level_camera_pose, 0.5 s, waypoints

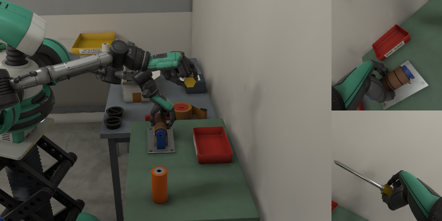R 59 426 958, 58 81 3, 81 -59 4, 8, tips 14 35 122, 14 72 124, 6 45 62, -10 43 56, -22 41 51. L -29 738 1238, -18 98 -1, -98 -18 -5, 46, tips 15 -14 125, 24 -75 126, 6 -75 126, -10 -40 66, -22 -39 59. Camera 819, -1 48 88, 100 1 0
R515607490558581503581441504008t500500500i500500500m500500500r500500500l500500500 L493685559482598499402482495046t500500500i500500500m500500500r500500500l500500500

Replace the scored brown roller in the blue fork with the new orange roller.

R515606489558582502582442504000t508541475i512443466r500500499 L493680559482598499402482496029t503461488i498519494m500518493r500500495l501499497
